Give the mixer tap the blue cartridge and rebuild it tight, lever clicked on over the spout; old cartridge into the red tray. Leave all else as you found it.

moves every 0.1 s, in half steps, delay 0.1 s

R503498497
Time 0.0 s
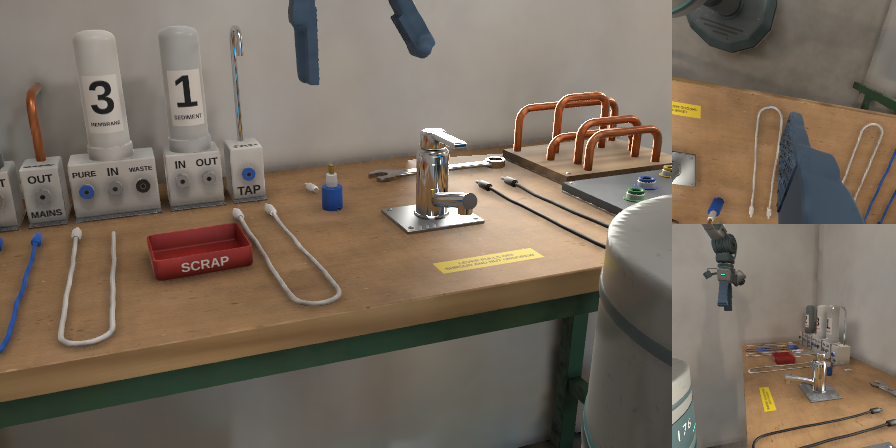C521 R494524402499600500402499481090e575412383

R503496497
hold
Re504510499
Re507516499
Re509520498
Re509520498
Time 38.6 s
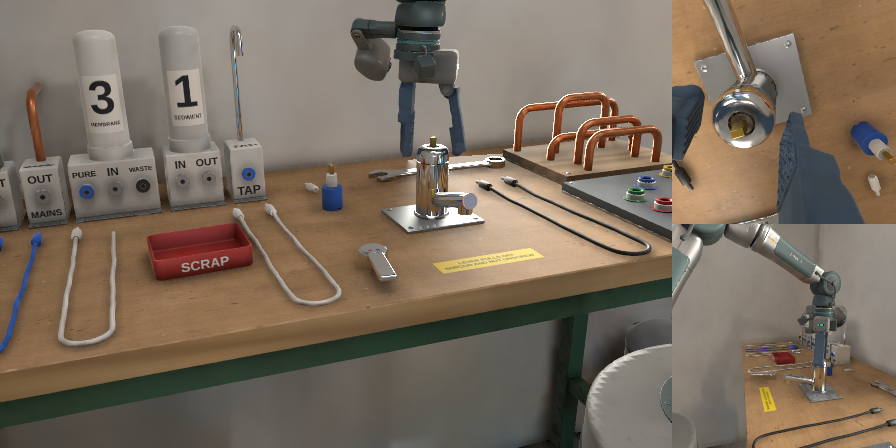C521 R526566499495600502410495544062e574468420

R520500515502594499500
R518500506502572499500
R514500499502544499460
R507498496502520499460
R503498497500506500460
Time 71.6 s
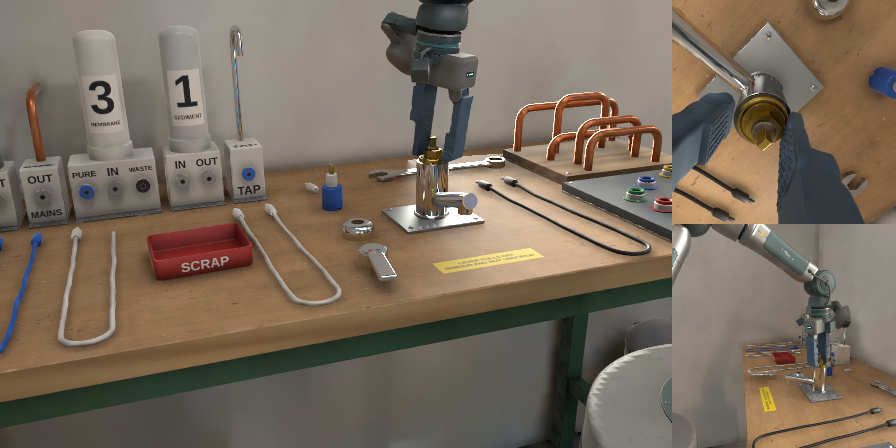C521 R531566498490599510430486570041e579464414

hold
R501498502
hold
hold
hold
R498498501500486500500
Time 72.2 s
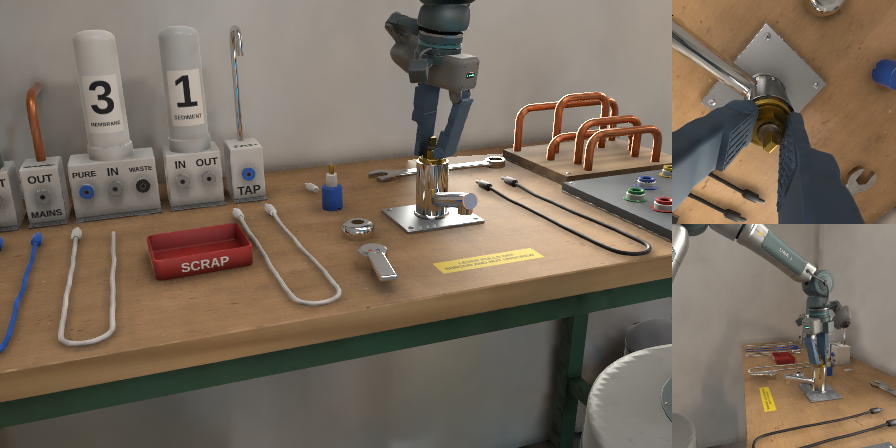C521 R531566497490599510431486571023e579464414

R497498500500468500500
R496498495500440500500
R496498493500414500500
R497498490500398500500
R497496490498392501500
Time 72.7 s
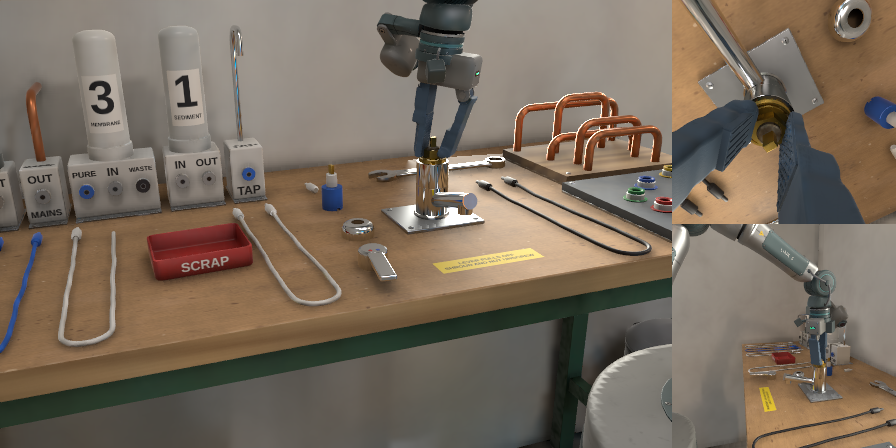C521 R531566496487599505405486529023e579464415

R498496488498392501500
R501496489500390500500
R502496490500390500500
R504496492498390501500
R505496493498390501500
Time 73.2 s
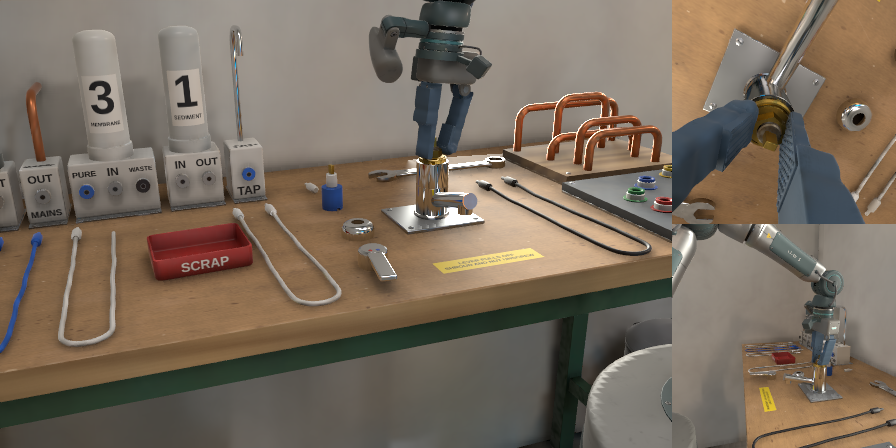C521 R532566493490599492424487436023e577466419

R506496495498390501500
R507496496498390501500
R507496496498390501500
R507496499498390501500
R508496501497390500500
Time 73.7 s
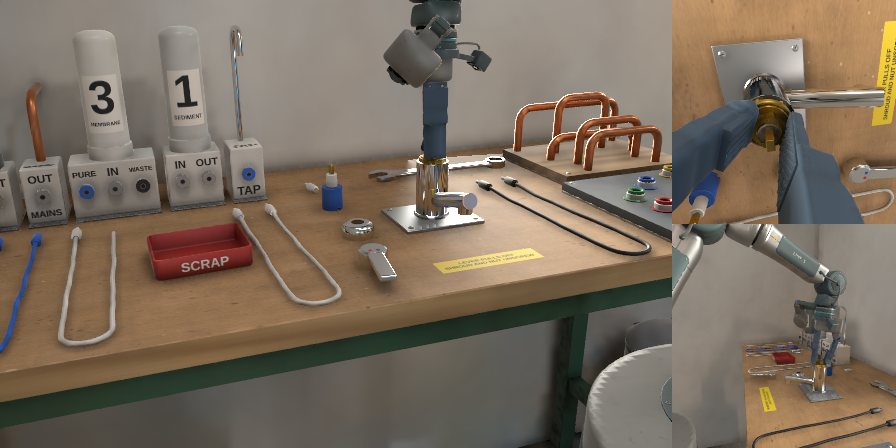C521 R535566492502599487513487402023e575468421

R507496502497390500500
R505496503497390500500
R505496506497390500500
R502496506497390500500
R502496506497396500500
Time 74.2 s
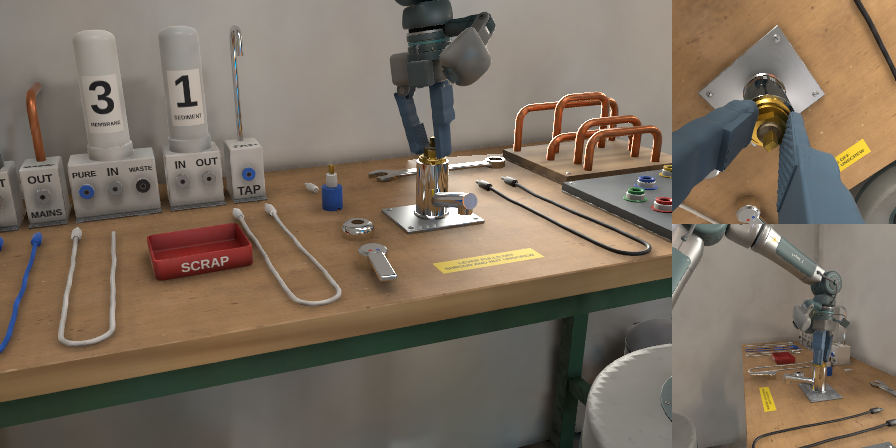C521 R537566494512599495590487458023e574467419

R499496506499404498500
R500496503499426498500
R500496500499452498518
R500496497499476498500
hold
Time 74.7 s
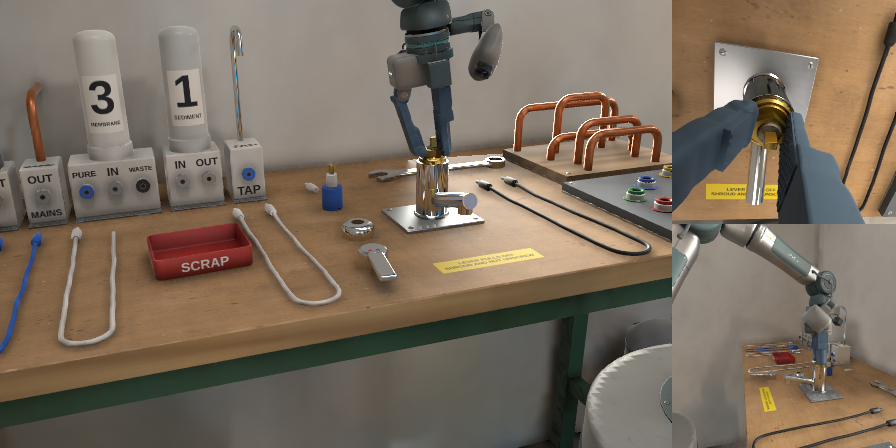C521 R537566496513599504597486522024e574466417

hold
R499498498
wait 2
R503496500
R507496499500506500500
R509496495500526500500
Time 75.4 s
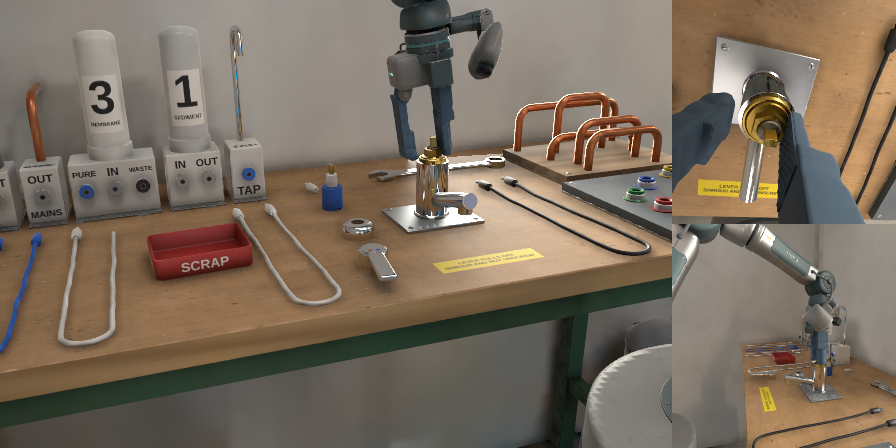C521 R537566496514599504596485523041e574466418

R510496490501550502500
R504496486501576502500
R500496482500596500500
R495498481500606500500
R492498484500610500500
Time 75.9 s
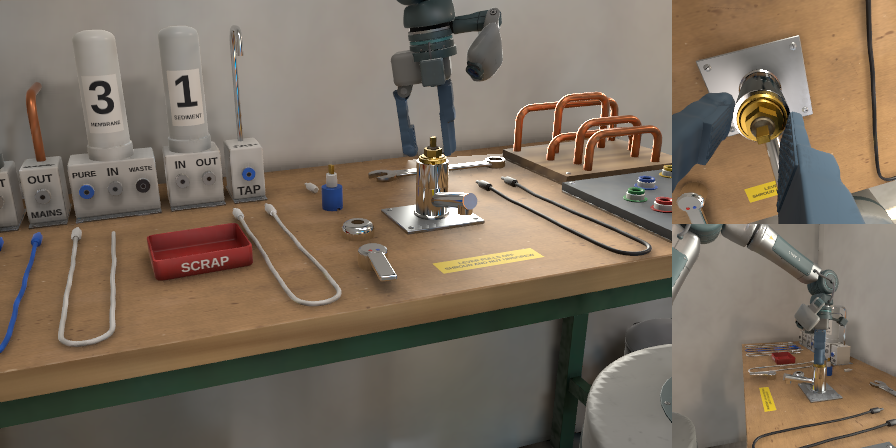C521 R538566493513599495591486460041e574467419

R490498485500610500500
R487498487500608500500
R484498490501608502500
R482498494501610502500
R485498497501610502500
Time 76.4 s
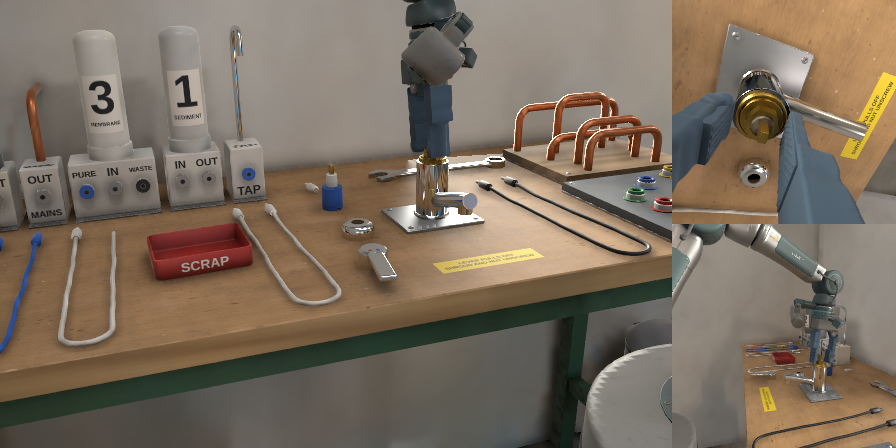C521 R534566490502599487513487402041e575467420

R484498503500608500500
R485496507500608500500
R485496510501610502500
R490496510503610500500
R493498514503608500500
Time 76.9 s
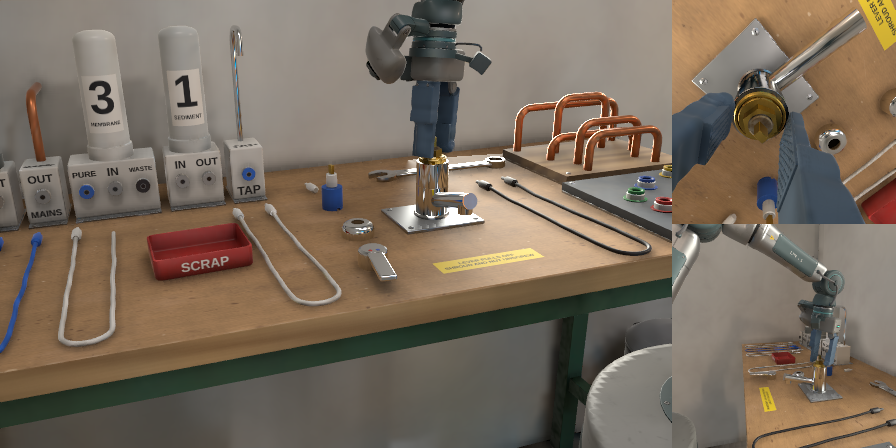C521 R529566492489599491423486438041e577466418

R496498517501608502500
R500498516500610500500
R503498516502610499500
R506498516502610499500
R511498514503610500500
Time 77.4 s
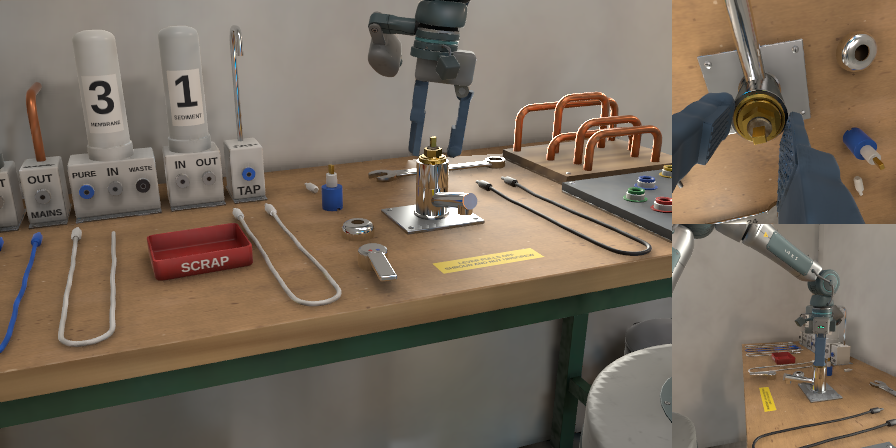C521 R529566497487599505407486534041e578464415

R516498513503610500500
R516496510502610499500
R516496507502608499500
R517498502502604499500
R517498496500596500500
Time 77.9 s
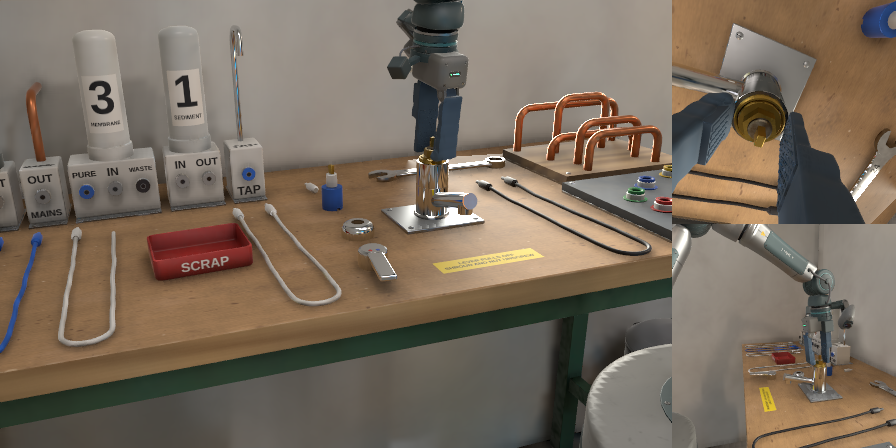C521 R532566500497599514480486597041e577464414

R514498491500574500500
R508500491502548499460
R505500493502522499500
R502498496500506500500
hold
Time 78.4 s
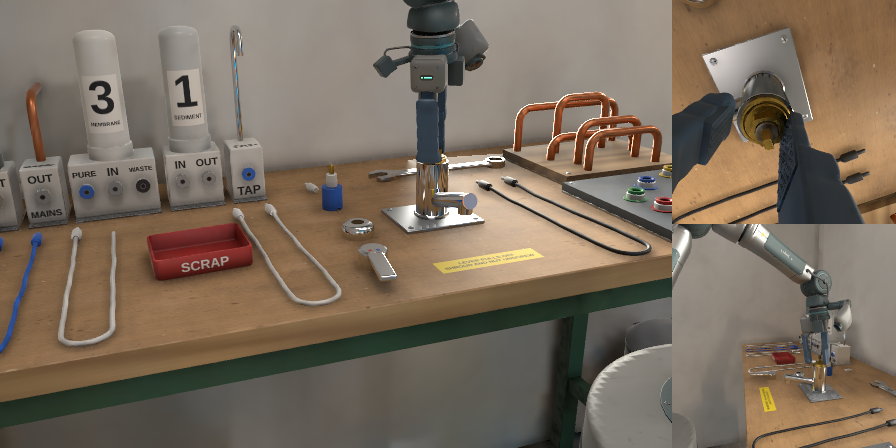C521 R534566499504599514528485595025e577464414

hold
hold
hold
hold
R500498500500484500500
R497498500500464500500
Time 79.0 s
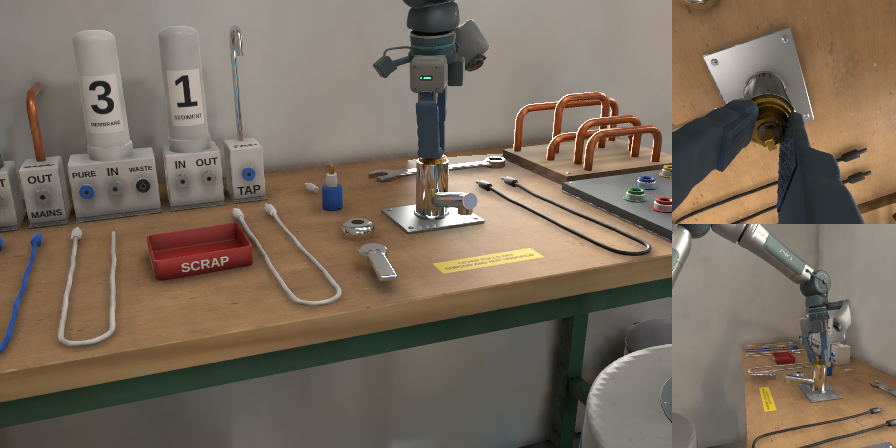C521 R534566498504599514527485595023e577464414

R494498499498436501500
R490498498498410501500
R489498496498396501500
R489498493498390501500
R491498492500388500500
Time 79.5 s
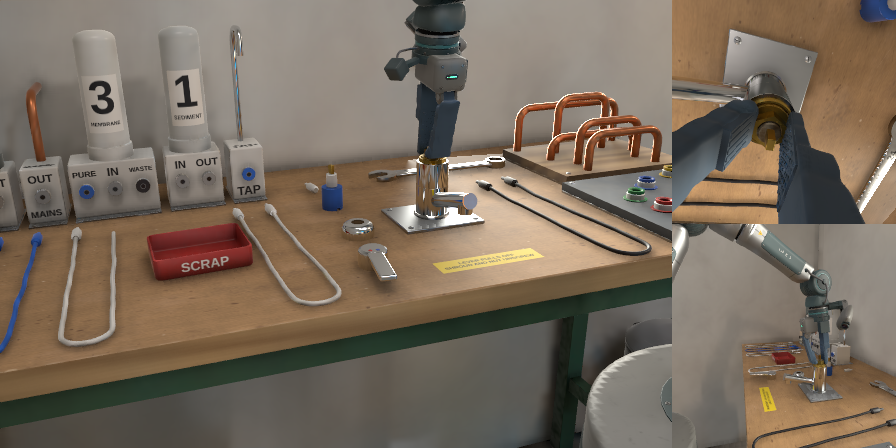C521 R532566498494599513456486588023e579463413

R492498491500386500500
R494498489498388501500
R495498488498388501500
R497498487500388500500
R500498487500388500500
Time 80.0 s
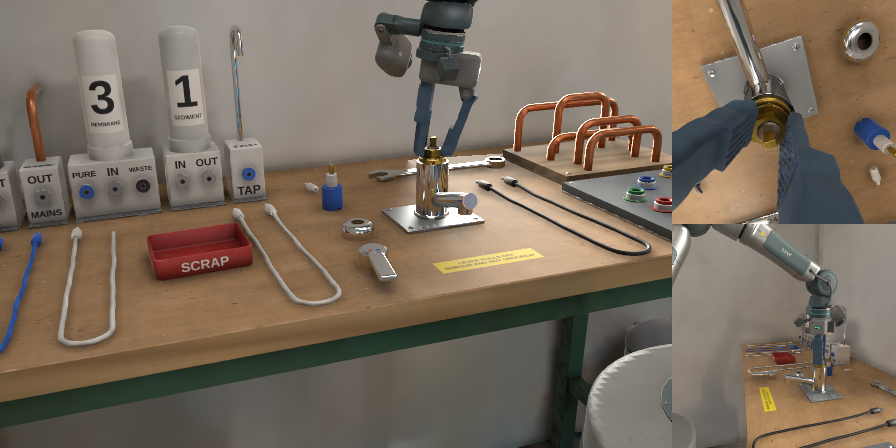C521 R531566495486599501401486505023e579465416

R503496487498386501500
R504496489498386501500
R505496491500388500500
R506496492500388500500
R508496494498388501500
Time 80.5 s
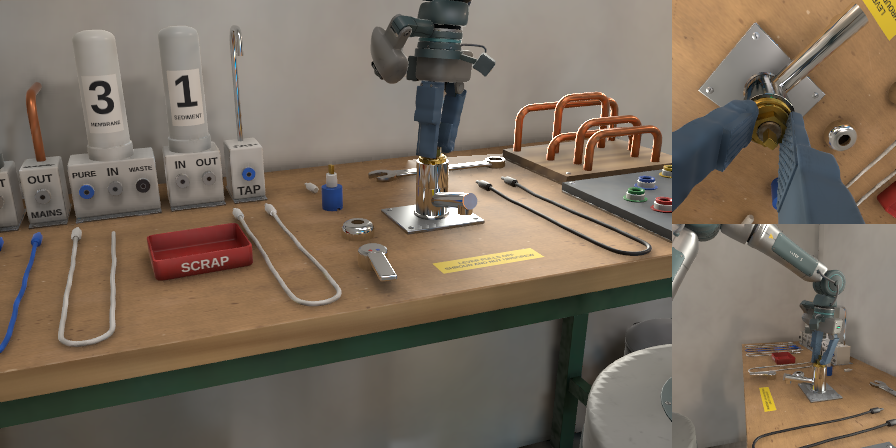C521 R532566492493599489446487417023e577467420

R509496495497388500500
R510496500499386498500
R510496500497386500500
R510496502497388500500
R508496504499388498500
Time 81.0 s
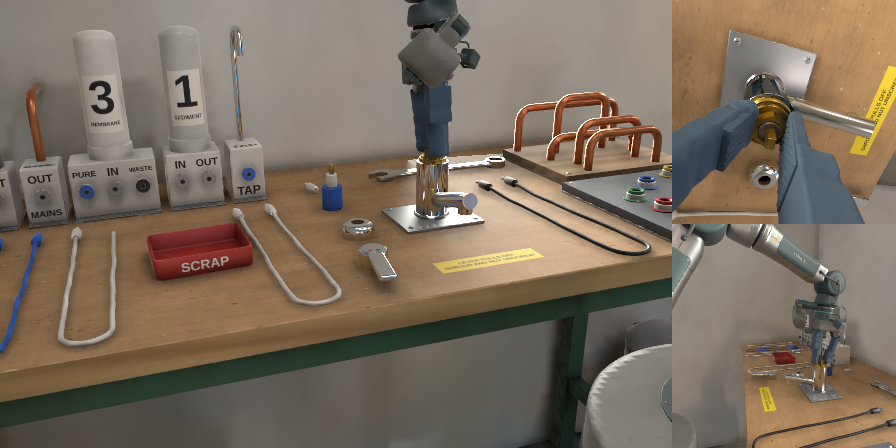C521 R535566492506599489545487412023e574468421

R508496506499388498500
R506496508497388500500
R504496507499392498500
R501496507499400498500
R499496506499424498500
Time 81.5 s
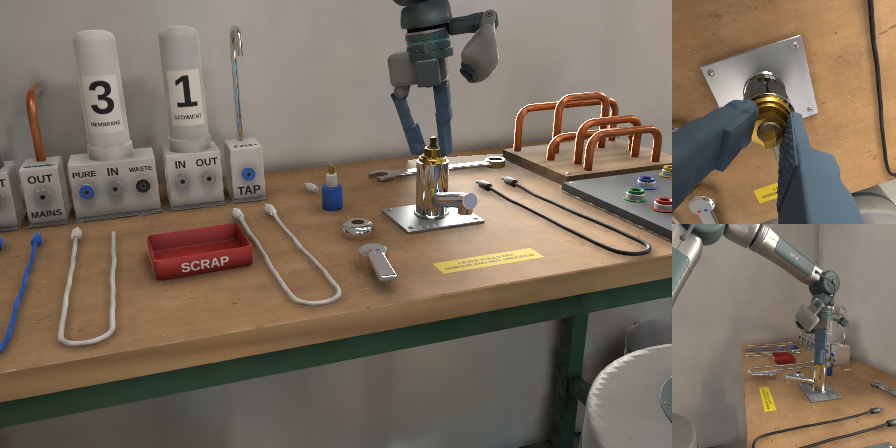C521 R537566495513599500599487492023e574467418

R500496503499450498518
R500496500500476500500
hold
R500498497500500500500
hold
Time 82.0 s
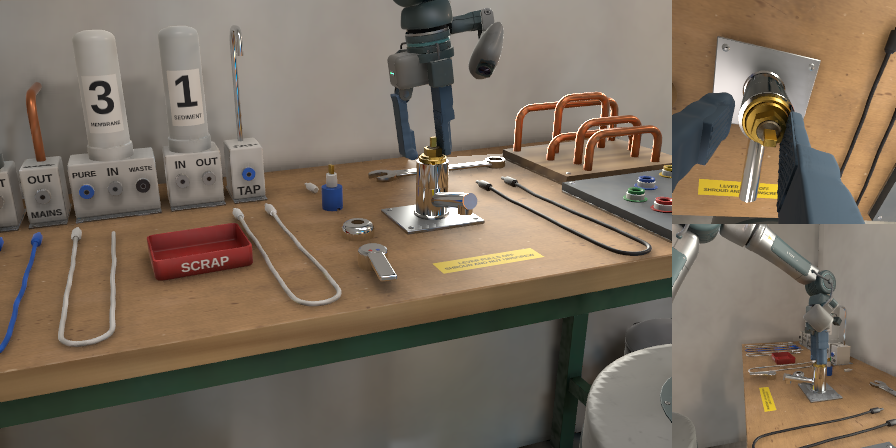C521 R537566496513599504596486524041e574466417

hold
R503496497500502500500
R506494498500508500500
R509494495500528500500
R509496492500550500500
R504498486501576502500
R499498483501598502500
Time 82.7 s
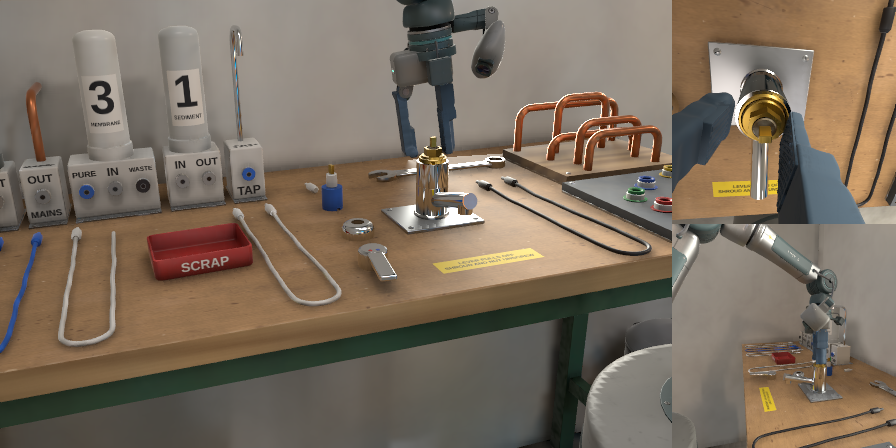C521 R538565495514599500599486497041e574467418

R496496483501606502500
R493498485501608502500
R490498485501610502500
R487498487501610502500
R485496491501608502500
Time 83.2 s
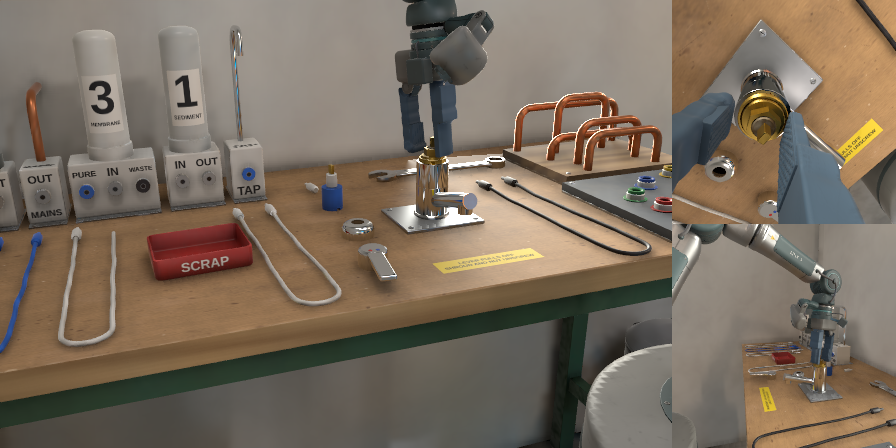C521 R536565491506599490551488415041e575467419

R485496494503608500500
R485498497503610500500
R483498501503610500500
R485498507501608502500
R488498510502608499500
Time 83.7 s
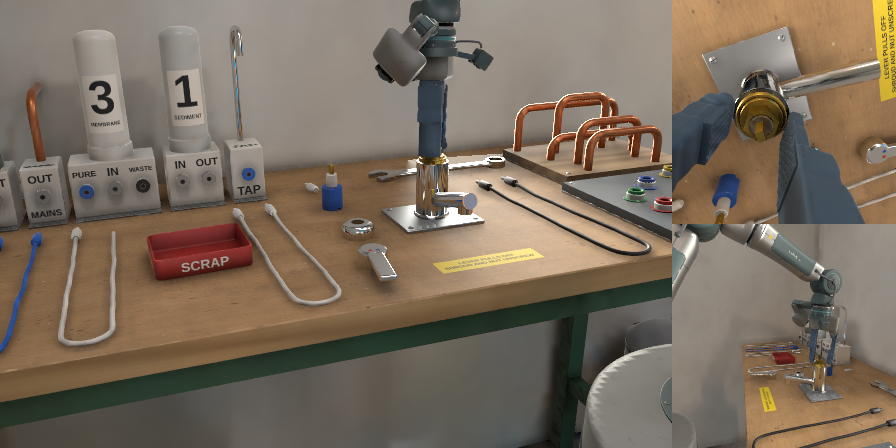C521 R531565491495599491453490412041e576466418

R490498510502610499500
R492498512502610499500
R497498515502610499500
R500498516502608499500
R503498516502608499500
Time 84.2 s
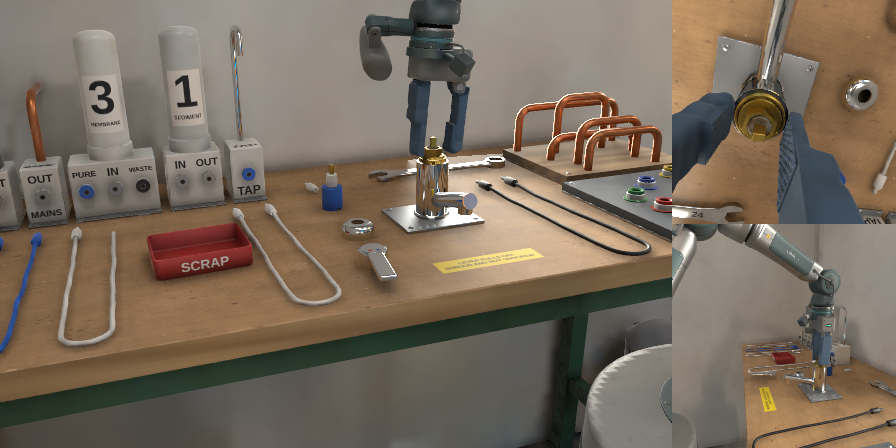C521 R529566495491600499401491494041e577465417

R507498515502610499500
R511498514503610497500
R512498511500610497500
R515496509500610497500
R518498506502608499500
